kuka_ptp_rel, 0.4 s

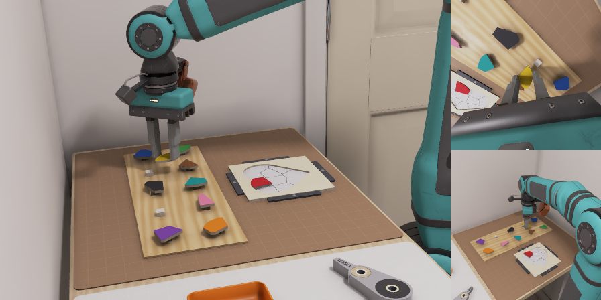R joints 40 -9 118 0 71 106, 431 -315 49, 0 0 -100, 55 -83 0, 28. Camera 895 640 457, -49 -79 -36, -84 54 -5

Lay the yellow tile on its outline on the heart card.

PTP_REL {A1 3.08, A2 -9.82, A3 9.49, A4 0.01, A5 0.10, A6 7.39}
GRIP(24.7)
